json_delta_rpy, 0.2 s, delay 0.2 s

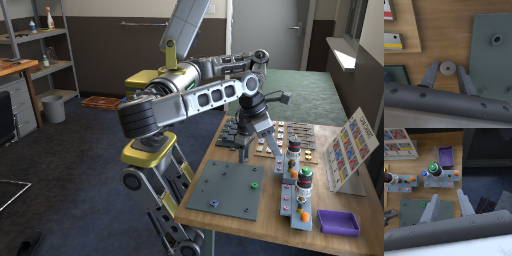R 448 -252 278, 45 12 -88, 26 -97 0, 38. L 313 112 12, 0 0 -100, -23 -97 0, 41. Base. Camera 472 -1044 703, -29 86 -43, 95 32 -2

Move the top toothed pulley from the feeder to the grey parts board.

{"left": {"position": {"x": -0.4, "y": 0.1, "z": 11.0}, "grip": 0.41}}
